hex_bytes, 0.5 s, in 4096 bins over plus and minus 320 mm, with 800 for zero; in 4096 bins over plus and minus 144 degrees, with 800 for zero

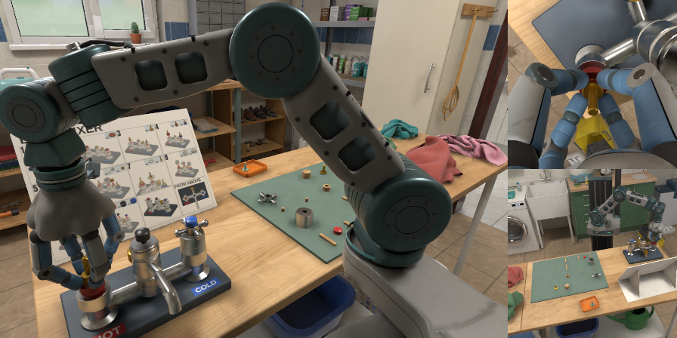R -257 353 378, 0 100 0, 78 0 -63, 21, tips 0 -19 158, 20 0 159, 0 20 158, -20 0 158. Base. Camera 478, 1 41 91, 100 -2 0

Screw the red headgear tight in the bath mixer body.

8018018008007FEB66FC28008777A572180076580073F76C8DC80076F800800800
